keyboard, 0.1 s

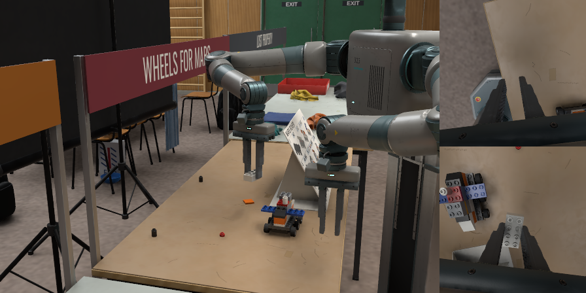R 102 481 1470, 0 100 0, -80 0 60, 30. L 275 521 1135, 1 100 0, -94 0 34, 26. Base. Camera 623, 0 26 97, 100 1 0

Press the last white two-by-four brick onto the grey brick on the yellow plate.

R> d8 r3 s7 e7 x10
